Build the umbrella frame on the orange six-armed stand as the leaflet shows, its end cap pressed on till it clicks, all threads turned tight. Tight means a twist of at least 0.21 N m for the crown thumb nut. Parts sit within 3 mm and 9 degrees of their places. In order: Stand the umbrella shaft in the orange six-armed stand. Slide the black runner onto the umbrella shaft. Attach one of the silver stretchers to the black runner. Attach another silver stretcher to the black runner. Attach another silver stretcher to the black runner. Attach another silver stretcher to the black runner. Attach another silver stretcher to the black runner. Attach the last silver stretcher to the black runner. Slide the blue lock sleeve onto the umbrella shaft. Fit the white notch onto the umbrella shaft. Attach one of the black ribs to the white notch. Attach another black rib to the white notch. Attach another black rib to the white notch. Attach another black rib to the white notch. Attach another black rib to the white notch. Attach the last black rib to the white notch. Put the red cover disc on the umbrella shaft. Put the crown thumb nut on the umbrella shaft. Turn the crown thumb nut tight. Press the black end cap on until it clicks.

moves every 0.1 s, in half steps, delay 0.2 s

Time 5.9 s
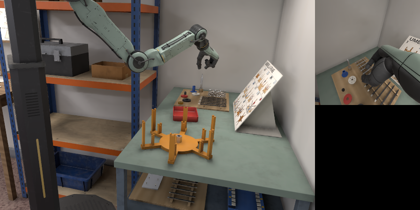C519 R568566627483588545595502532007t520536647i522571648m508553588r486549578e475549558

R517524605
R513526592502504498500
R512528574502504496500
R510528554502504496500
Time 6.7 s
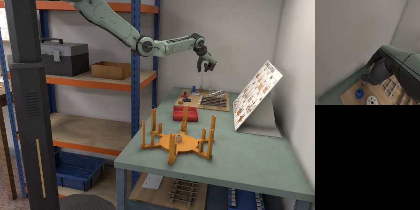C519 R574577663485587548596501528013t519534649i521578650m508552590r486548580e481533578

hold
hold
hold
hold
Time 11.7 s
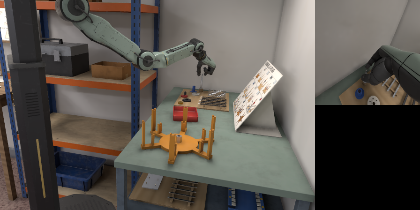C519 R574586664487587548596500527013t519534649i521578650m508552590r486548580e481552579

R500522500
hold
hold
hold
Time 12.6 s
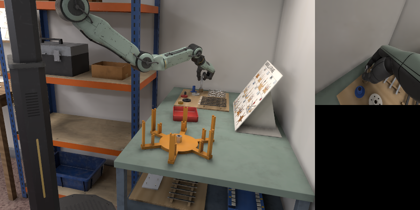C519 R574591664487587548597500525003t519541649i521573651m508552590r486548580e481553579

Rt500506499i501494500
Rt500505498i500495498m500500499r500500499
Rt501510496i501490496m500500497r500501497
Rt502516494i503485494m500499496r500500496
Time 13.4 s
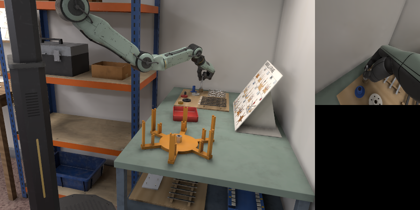C519 R574591664487587548597500525000t519546648i522569650m508552585r486548575e481553579

Rm500500496r500501497
Rt503515495m500500496r500501497
hold
Rm500501497r500501497
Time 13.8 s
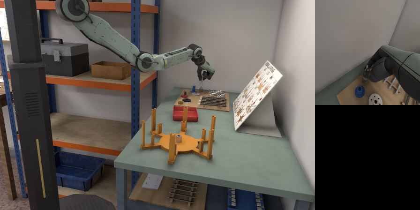C519 R574591664487587548597500525000t519546648i522569650m508552580r486549571e481553579

hold
R500494498
R500488498m500501498r500502499
R500478500
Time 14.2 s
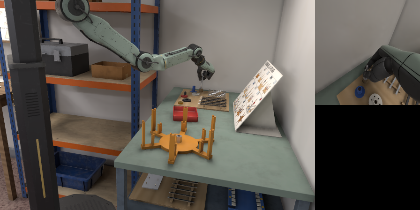C519 R574591664487587548597500525000t519546648i522569650m508553577r486550569e481553579

R500466500
R500462500
R500464500
R500470500
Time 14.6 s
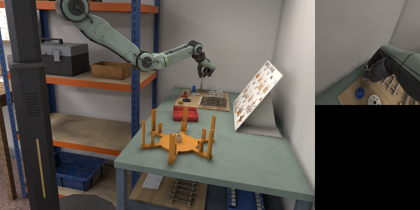C519 R574584663488587548597500525000t519546648i522569650m508554575r486552568e481552579

R500480500
R500488500
hold
hold
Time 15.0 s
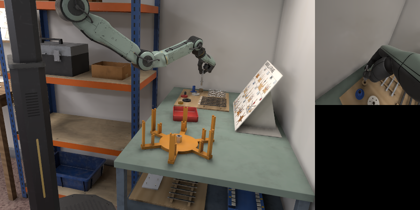C519 R574580663488587548597500525000t519546648i522569650m508554575r486552568e482551580

hold
R497494474502500500500
R496488446504500502500
R495490414504498502500
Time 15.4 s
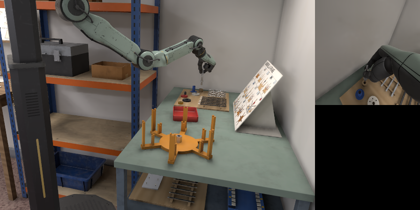C519 R574579662488587548597500525000t519546648i522569650m508554575r486552568e482552579

R493492390506498502500
R492498374506500502500
R490498370506500502500
R488500368506502502500
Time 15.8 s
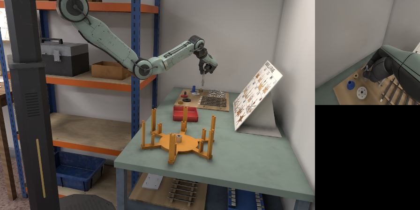C519 R572577639487585552597499525000t519546648i522569650m508554575r486552568e478563565

R488500368504504502500t504515495
R486500368504504502500
R486500368504506502500
R484500367504508502500
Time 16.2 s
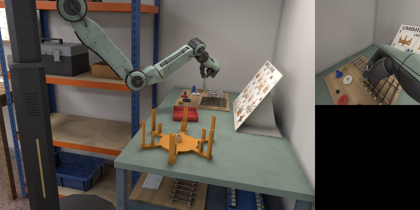C519 R569576610489582556598498522000t520545648i522569650m508554575r486552568e473572550

R482500367502510502500
R480500367502512500500
R478498367502514500500
R476496369500516500500
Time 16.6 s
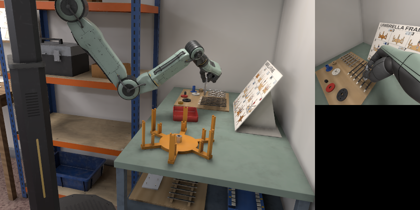C519 R565576581494581559599497513000t520545648i522569650m508554575r486552568e466578537

R472496371500520500500
R468496371500524500500
R466494373498526500500
R462492375496530500500
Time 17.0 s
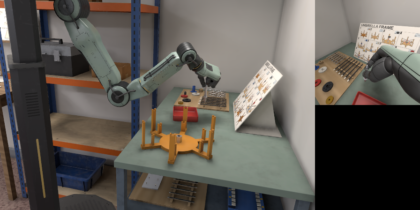C519 R560575556503580559600496500000t520545648i522569650m508554575r486552568e460582529

R456492377494534500500
R452488378494538500500
R446486380494540502500
R440488384492542504500
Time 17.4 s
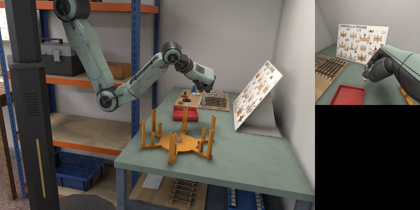C519 R550573525520582554596495472000t520545648i522569650m508554575r486552568e448587521

R433488388492542506500
R431492392494540508500
R431496392496536508500
R435504398498528508500
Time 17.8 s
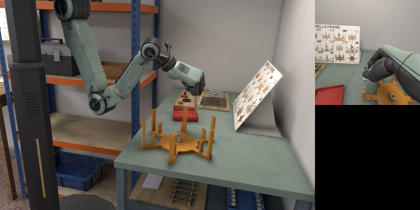C519 R536570500533585542583496444000t520545648i522569650m508554575r486552568e440589519

R443514410500522508500
R456528429500514506500
R470538447500506506500
R483538471500504504500
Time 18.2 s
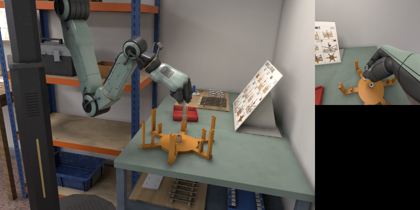C519 R524573480536586536572499431000t520545648i522569650m508554575r486552568e434590515

R494532488
R498520496
hold
R500500500
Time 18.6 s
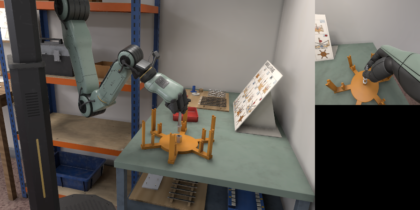C519 R522580476535587536571500430000t520545648i522569650m508554575r486552568e431591517

hold
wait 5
R500502502500502500500
R500502502498504500500
R500502502
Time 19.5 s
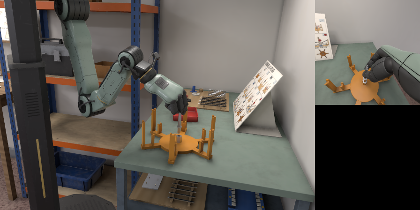C519 R522580476535587535571500429000t520545648i522569650m508554575r486552568e430591517

R500502500500504500500
R500504500500504500500
R500504500498504500500
R500502502
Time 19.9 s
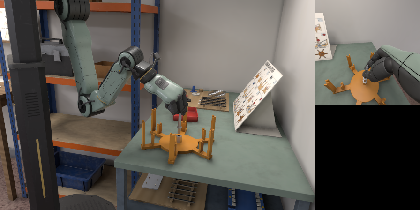C519 R522581476536587534569500428000t520545648i522569650m508554575r486552568e430591518

R500502502500504500500
R500502502500504500500
R500504502498502500500
R500506500498502500500
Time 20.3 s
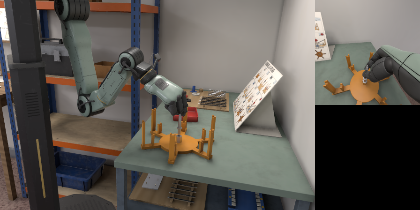C519 R522582476537587532567499425000t520545648i522569650m508554575r486552568e429592520

R500508500
R500510500
R500512500
R498510500
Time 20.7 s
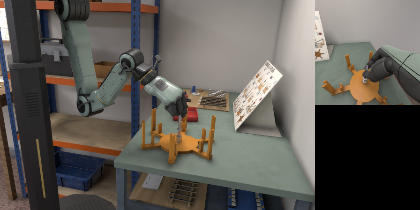C519 R522583476537588531566498425000t520545648i522569650m508554575r486552568e428592521

R498510500
R500510500
R500510500
R500510500
